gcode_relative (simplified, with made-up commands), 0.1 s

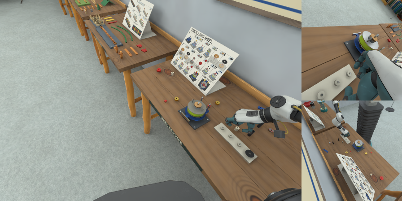R 344 -488 934, 1 0 -100, 64 77 0, 29, tips 16 16 107, 16 78 108, 6 44 74, -10 40 66, -21 39 60. Base. Camera 67 -20 1555, 64 -11 -76, -18 -98 0

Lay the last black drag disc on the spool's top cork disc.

G91 G1 X-12.0 Y-4.4 Z-2.3 A0.0 B-0.4 C4.2 S29.5
